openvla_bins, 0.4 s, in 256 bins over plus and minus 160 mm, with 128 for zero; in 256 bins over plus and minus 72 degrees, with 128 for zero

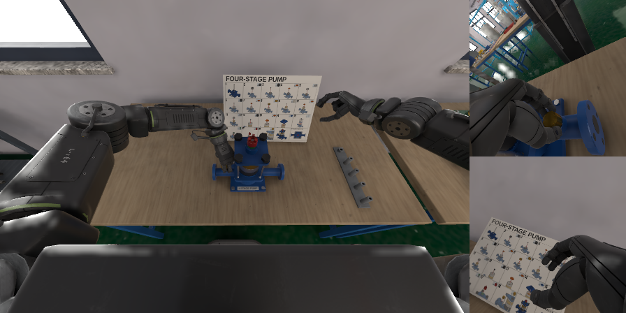R 282 -145 504, -50 19 85, 0 -98 22, 38, tips 13 14 104, 20 65 105, 5 64 105, -8 34 55, -17 33 50. L -43 42 631, 0 55 84, -48 -73 48, 20, tips 13 -23 104, 20 -56 105, 5 -56 105, -8 -36 47, -18 -35 43. Base. Head 0 57. Camera 1439, 0 -54 -84

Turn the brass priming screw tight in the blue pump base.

128 128 128 128 128 128 121 128 128 128 128 128 128 128 128 128 128 128 128 128 128 128 128 129 128 128 91 71 73 131 134 130 129 123 129 128 123 130 128 128 128 128 128 128 128 128 128 128 128
